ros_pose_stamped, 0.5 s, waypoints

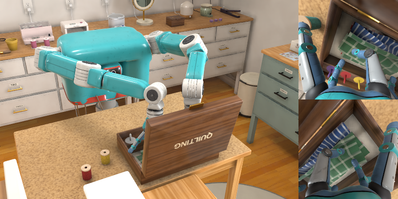R 604 15 66, 22 -12 -97, -97 -12 -20, 29, tips 0 -21 123, 96 0 108, 0 21 123, -96 0 109. L 592 182 77, -7 10 -99, 95 -29 -10, 28, tips 0 21 123, 96 0 108, 0 -21 124, -96 0 109. Base. Camera 1425 -346 794, -80 33 -50, 39 92 0
right_pose: {position: {x: 0.6042, y: 0.0148, z: 0.0660}, orientation: {x: -0.740, y: 0.661, z: -0.121, w: 0.029}}
right_gripper: {position: 0.0289}
right_thumb: {thumb_x: 0.0000, thumb_y: -0.0212, thumb_z: 0.1228}
right_index: {index_x: 0.0964, index_y: 0.0000, index_z: 0.1083}
right_middle: {middle_x: 0.0000, middle_y: 0.0211, middle_z: 0.1234}
right_ring: {ring_x: -0.0957, ring_y: 0.0000, ring_z: 0.1090}
left_pose: {position: {x: 0.5919, y: 0.1816, z: 0.0769}, orientation: {x: -0.803, y: -0.592, z: -0.002, w: 0.061}}
left_gripper: {position: 0.0280}
left_thumb: {thumb_x: 0.0000, thumb_y: 0.0207, thumb_z: 0.1230}
left_index: {index_x: 0.0961, index_y: 0.0000, index_z: 0.1085}
left_middle: {middle_x: 0.0000, middle_y: -0.0207, middle_z: 0.1235}
left_ring: {ring_x: -0.0961, ring_y: 0.0000, ring_z: 0.1088}
base: {forward: 0.0000, left: 0.0000, turn_left: 0.000}

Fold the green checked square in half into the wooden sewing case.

right_pose: {position: {x: 0.6432, y: 0.0073, z: 0.0681}, orientation: {x: -0.711, y: 0.671, z: -0.191, w: 0.095}}
right_gripper: {position: 0.0291}
right_thumb: {thumb_x: 0.0000, thumb_y: -0.0210, thumb_z: 0.1227}
right_index: {index_x: 0.0964, index_y: 0.0000, index_z: 0.1084}
right_middle: {middle_x: 0.0000, middle_y: 0.0210, middle_z: 0.1234}
right_ring: {ring_x: -0.0961, ring_y: 0.0000, ring_z: 0.1088}
left_pose: {position: {x: 0.6311, y: 0.1842, z: 0.0781}, orientation: {x: -0.786, y: -0.600, z: -0.131, w: -0.072}}
left_thumb: {thumb_x: 0.0000, thumb_y: 0.0205, thumb_z: 0.1230}
left_index: {index_x: 0.0960, index_y: 0.0000, index_z: 0.1088}
left_middle: {middle_x: 0.0000, middle_y: -0.0206, middle_z: 0.1235}
left_ring: {ring_x: -0.0963, ring_y: 0.0000, ring_z: 0.1087}
